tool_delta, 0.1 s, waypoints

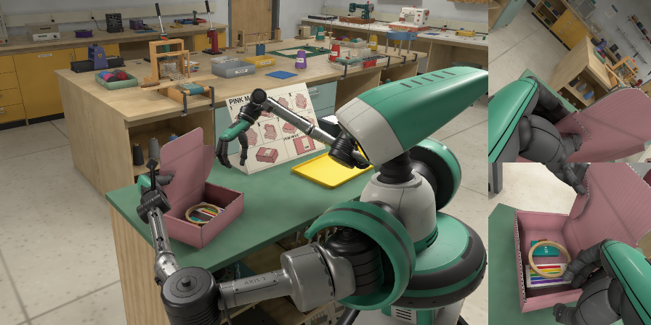R -26 574 1213, 9 96 -25, -91 -2 -42, 30, tips 15 25 124, 21 69 125, 4 69 125, -13 70 122, -28 72 109. L -220 553 1085, 44 15 88, 90 -7 -44, 3, tips 15 -34 123, 17 -51 124, 3 -53 126, -12 -59 121, -28 -71 109. Base. Camera 734, 0 43 90, 100 0 0

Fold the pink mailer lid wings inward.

R491495496497506510501t500501500i500499500m500501500r500500500l500500500 L490499503501498498498t501472488i502515493m501511494r500501500l500501500 B500500500
